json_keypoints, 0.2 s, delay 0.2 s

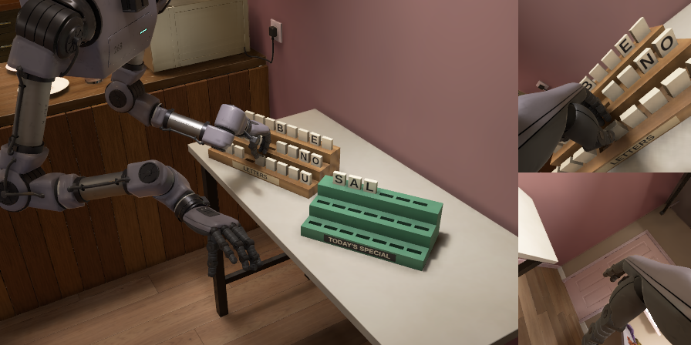R 422 -327 213, 38 -48 -79, 86 -13 49, 96, tips 15 -12 123, 26 105 124, 5 106 125, -16 106 122, -40 102 103. L 263 364 80, -7 20 -98, -39 -90 -16, 16, tips 15 -31 125, 22 -62 126, 5 -62 125, -11 -40 66, -27 -38 59. Base. Camera 755 -1142 965, -27 81 -52, 96 29 -4
{"right": {"points": [375.9, -269.0, 308.3, 371.8, -319.1, 184.8, 471.6, -334.0, 242.1], "thumb": [15.0, -12.1, 123.1], "index": [25.9, 105.4, 124.4], "middle": [5.0, 106.3, 125.3], "ring": [-16.1, 106.2, 121.7], "little": [-39.7, 102.0, 103.2]}, "left": {"points": [270.9, 339.8, 197.4, 256.0, 347.6, 77.2, 270.3, 380.4, 83.1], "thumb": [15.0, -31.1, 124.8], "index": [21.8, -62.4, 125.9], "middle": [5.0, -62.4, 125.3], "ring": [-11.3, -40.3, 65.6], "little": [-27.1, -37.8, 59.3]}, "base": [0.0, 0.0, 0.000]}

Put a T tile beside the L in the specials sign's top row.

{"right": {"points": [376.1, -269.0, 308.6, 372.0, -319.1, 185.1, 471.8, -334.0, 242.4], "thumb": [15.0, -12.0, 123.1]}, "left": {"points": [271.0, 339.6, 184.2, 256.2, 347.5, 64.1, 270.4, 380.2, 69.9], "thumb": [14.9, -30.5, 124.8], "index": [21.5, -63.1, 125.9], "middle": [5.0, -62.5, 125.3], "ring": [-11.5, -40.5, 65.5], "little": [-27.1, -37.7, 58.6]}}
